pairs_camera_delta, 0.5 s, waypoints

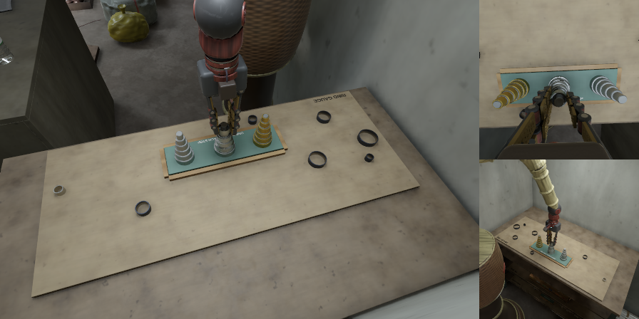R -38 -84 672, -2 56 83, -96 22 -18, 28. Camera 635, 3 -56 -83

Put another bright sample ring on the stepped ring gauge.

position x=+0 y=+6 z=+9 rotation rx=-0.1 ry=+0.0 rz=+0.0 grip=-9
